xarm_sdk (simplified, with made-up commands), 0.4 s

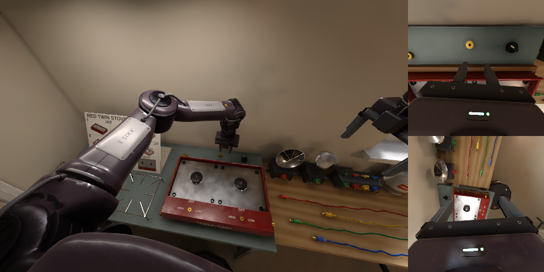R 489 -272 417, 0 0 -100, -90 -44 0, 110. L 620 97 106, 9 1 -100, 12 -99 0, 39. Base. Camera 133 29 691, 66 26 -71, 36 -93 0
right.set_servo_cartesian([488.8, -272.1, 416.7, -180.0, 0.2, -64.1])
right.set_gripper_position(850)
left.set_servo_cartesian([619.6, 96.8, 106.3, 179.9, -5.1, 7.0])
left.set_gripper_position(301)
base.move(0.0, 0.0, 0.0)

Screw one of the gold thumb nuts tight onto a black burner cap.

right.set_servo_cartesian([489.3, -272.4, 416.3, -180.0, 0.3, -64.1])
left.set_servo_cartesian([655.7, 124.1, 65.6, 180.1, -6.9, 11.9])
base.move(0.0, 0.1, 0.0)
